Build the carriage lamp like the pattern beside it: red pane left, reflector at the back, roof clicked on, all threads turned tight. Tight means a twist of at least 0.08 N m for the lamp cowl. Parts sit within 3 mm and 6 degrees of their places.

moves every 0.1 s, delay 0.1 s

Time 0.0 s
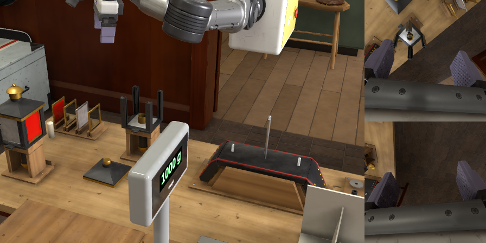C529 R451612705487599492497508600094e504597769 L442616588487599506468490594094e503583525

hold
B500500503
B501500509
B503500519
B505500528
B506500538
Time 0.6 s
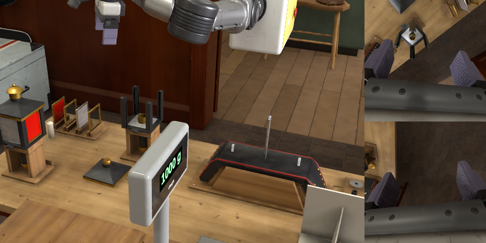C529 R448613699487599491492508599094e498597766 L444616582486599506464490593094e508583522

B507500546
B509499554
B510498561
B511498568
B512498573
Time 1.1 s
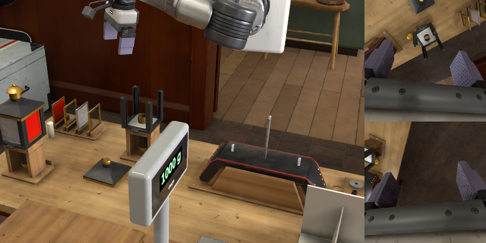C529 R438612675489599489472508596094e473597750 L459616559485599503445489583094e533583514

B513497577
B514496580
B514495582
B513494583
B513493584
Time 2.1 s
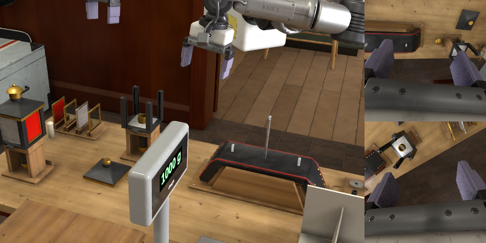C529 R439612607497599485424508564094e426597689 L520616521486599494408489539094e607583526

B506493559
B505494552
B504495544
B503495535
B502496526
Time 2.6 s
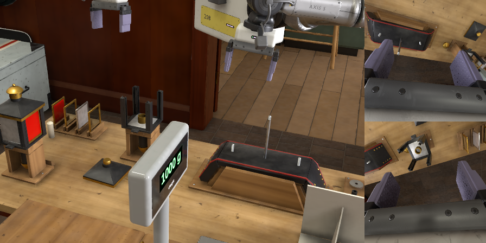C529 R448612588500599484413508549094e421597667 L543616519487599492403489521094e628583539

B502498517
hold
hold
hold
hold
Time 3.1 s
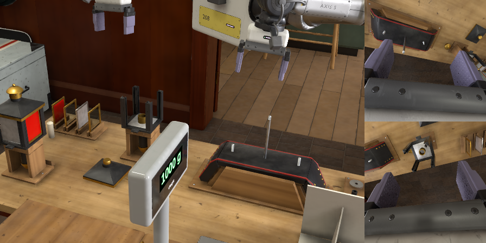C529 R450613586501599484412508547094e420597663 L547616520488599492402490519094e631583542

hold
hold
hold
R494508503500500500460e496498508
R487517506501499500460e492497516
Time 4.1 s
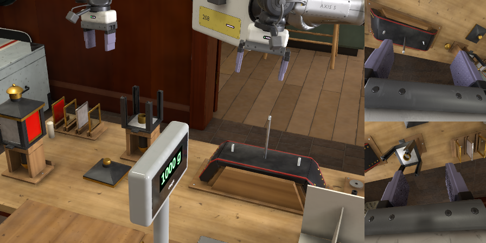C529 R434632594501599488410506544052e414605676 L547616519488599492402490519094e631583542

R467542516503498501500
R467543516502498501500
R466543516502498500500
R467543516502498500500
R467543515502498501500
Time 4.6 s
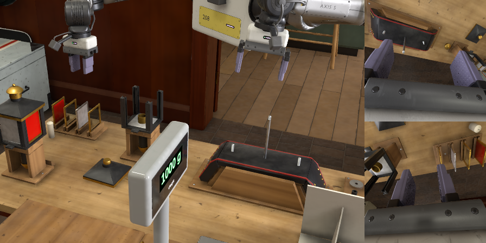C529 R417655602501600492409504541038e412615687 L547616519488599492402490519094e631583542

R467543516503498501500
R467543516503498500500e502520511
R468543516502498500500
R468543516502498501500
R468543515502498501500
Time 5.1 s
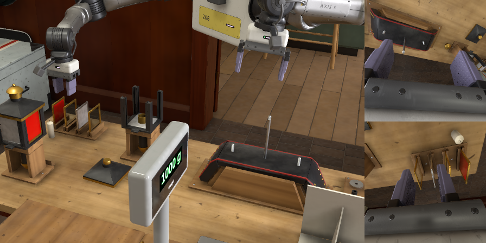C529 R399678611500600497407501537038e413625693 L547616519488599492402490519094e631583542

R469543515502498501500
R471542514
R473541513501499500500
R480532509
R488523505
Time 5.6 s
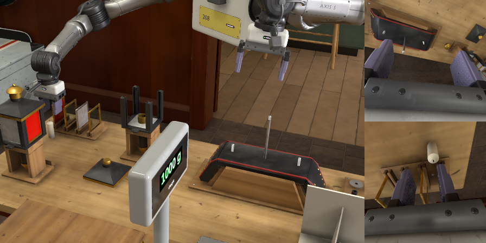C529 R385700618501600500406501535038e416633691 L547616519488599492402490519094e631583542

R494511502
hold
hold
hold
R500506500
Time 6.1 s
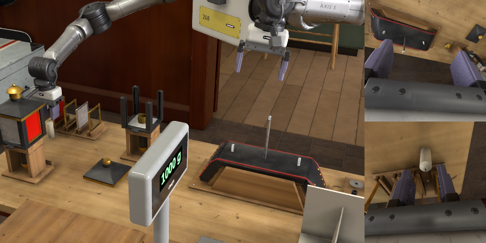C529 R383702619500600500406500535038e416634691 L547616519488599492402490519094e631583542

R500512500
R501518500
R500520500
R500519500
R500514500
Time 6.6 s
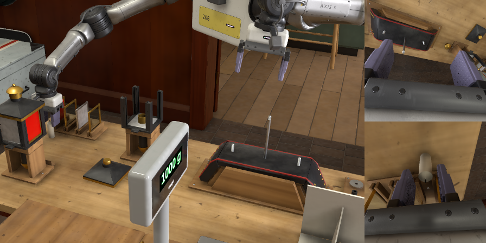C529 R384711619500600500406500535038e419638688 L547616519488599492402490519094e631583542

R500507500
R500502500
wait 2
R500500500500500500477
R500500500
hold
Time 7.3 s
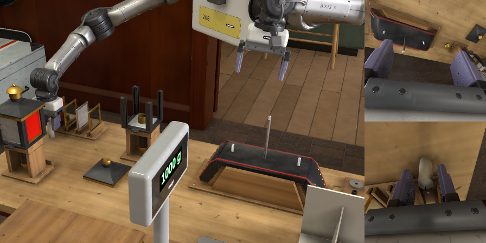C529 R383713619500600500406500535033e419639687 L547616519488599492402490519094e631583542

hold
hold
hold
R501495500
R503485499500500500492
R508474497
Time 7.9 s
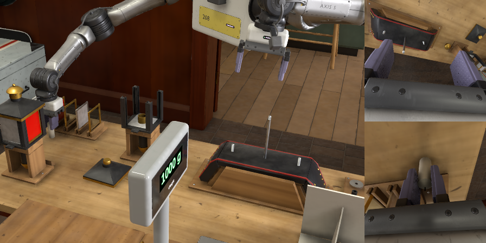C529 R384711619500600500406500535021e418638688 L547616519488599492402490519094e631583542

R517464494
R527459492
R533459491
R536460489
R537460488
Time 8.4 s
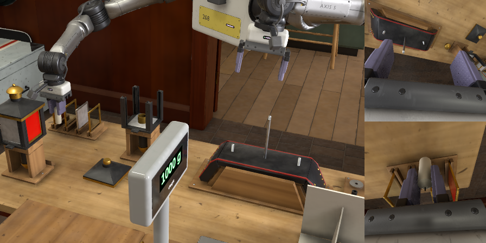C529 R396692615500600500406500535020e414630693 L547616519488599492402490519094e631583542

R538461488
R539462488
R540463488
R541464487
R542466487
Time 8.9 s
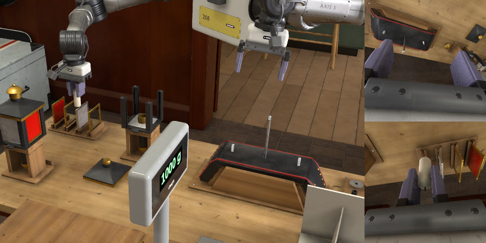C529 R416672608500600500406500535020e413623689 L547616519488599492402490519094e631583542

R542468487
R543469487
R544470486
R546474486
R548478485
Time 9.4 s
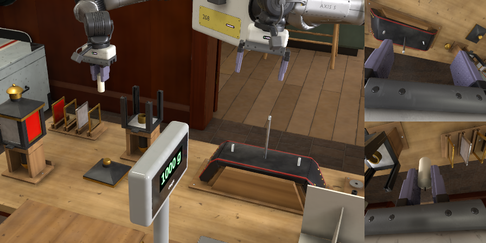C529 R439655601500600500406500535020e415618677 L547616519488599492402490519094e631583542

R549485485
R550494485
R546511486
R537529489
R525540493
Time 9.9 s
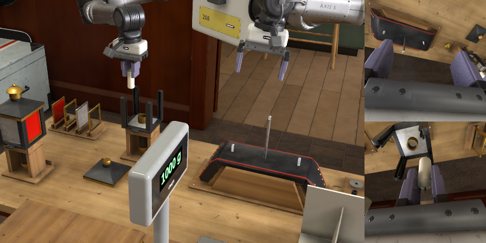C529 R464653593500600500406500535020e423620661 L547616519488599492402490519094e631583542

R512541497
R504535499
R500527500
R500517500500499500500
hold
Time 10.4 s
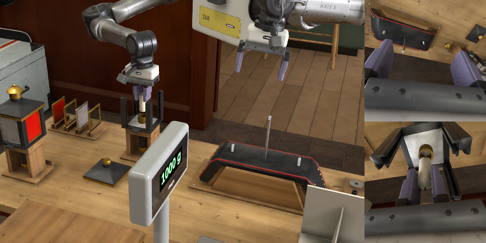C529 R469671591500600500406500535020e426629661 L547616519488599492402490519094e631583542

hold
hold
hold
R499503500
R499506500
R499507500
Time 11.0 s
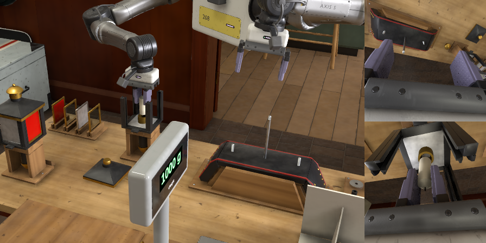C529 R469673591500600500406500534020e426630661 L547616519488599492402490519094e631583542

R500507500
R500509500
R500512500
R500512500
R500510500
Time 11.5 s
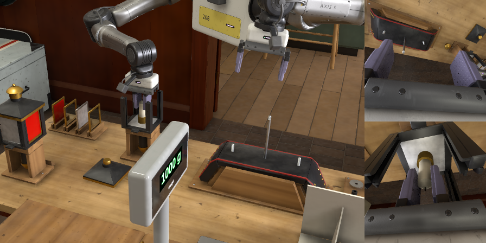C529 R469678591500600500406500534020e427632662 L547616519488599492402490519094e631583542

hold
hold
R500501500500500500510
R500501500500500500508
hold
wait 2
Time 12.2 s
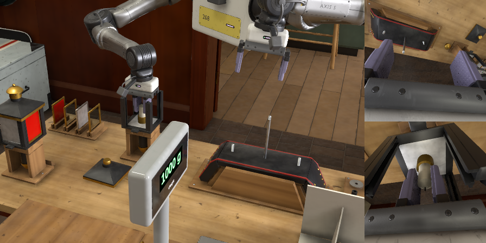C529 R469680591500600500406500534028e427633662 L547616519488599492402490519094e631583542

hold
R500498500
R500490500
R499480500
R496468502
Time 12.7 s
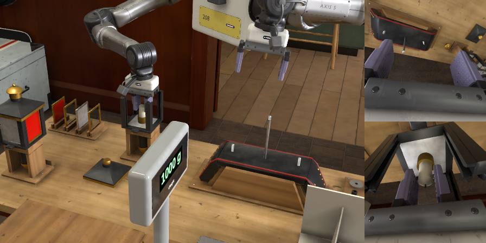C529 R469676591500600500406500534028e426631661 L547616519488599492402490519094e631583542

R491461505499500500500
R478463512497500501500
R466472519495500502500
R457484524494501502500
R454495526494500502500
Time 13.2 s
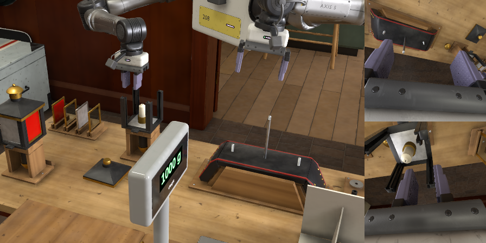C529 R455660599498600493406500535028e418622674 L547616519488599492402490519094e631583542

R453504526493500502500
R453508526493500503500
R453511526493500503500
R454514525493500503500e493500550
R454517525493500503500
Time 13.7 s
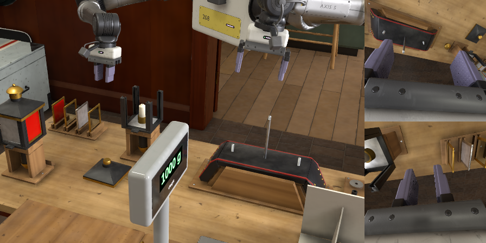C529 R431664613493598481406500535028e412623701 L547616519488599492402489519094e631583542

R455518524493500502500
R455520524493500502500
R456521524493500503500
R457523524494501503500
R458525523494501503500
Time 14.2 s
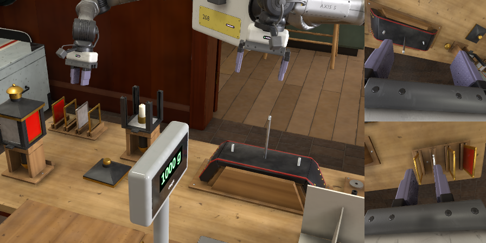C529 R407675626488594469406500535028e413625722 L547616519488599492402490519094e631583542

R459527522493500503500
R461529522493500502500
R465532520495500502500e505504515
R470533517496500501500
R482532510498500501500
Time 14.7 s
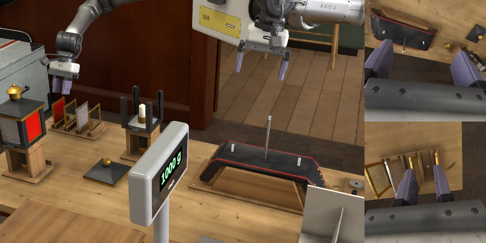C529 R388691638485590459406500535028e417628732 L547616519488599492402490519094e631583542

R493529504
R500525500
R500520500
R500511500
hold
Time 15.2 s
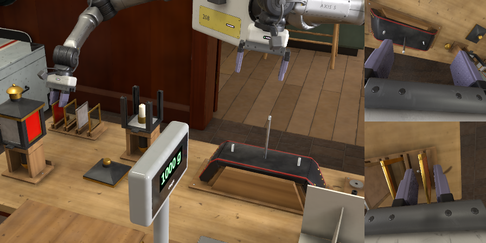C529 R386703639485590459406500535028e418633731 L547616519488599492402490519094e631583542

hold
R500500500
R500500500500500500472
hold
hold
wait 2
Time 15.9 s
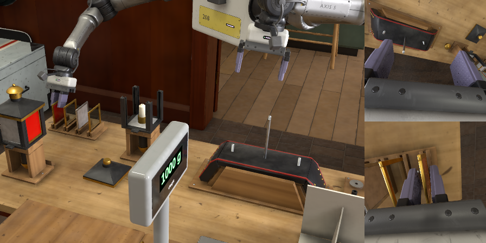C529 R386703639485590459406500535010e418633730 L547616519488599492402490519094e631583542

hold
R500499500
R500490500
R500478500
R501465499
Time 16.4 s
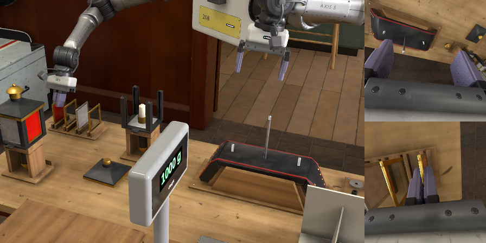C529 R386700639485590459406500535003e417631731 L547616519488599492402490519094e631583542

R505456497
R511450494
R518450490501500499500
R525453485e494483494
R531457482501500499500
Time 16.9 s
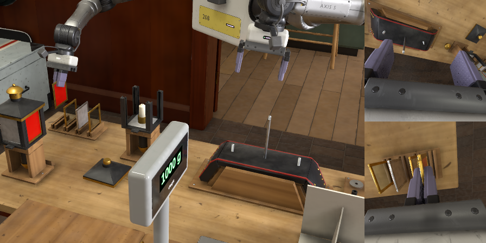C529 R392676636485590460406500535003e415622733 L547616519488599492402490519094e631583542

R536462479501500499500
R540466478502500499500
R542470476
R542473475501500500500
R544476475
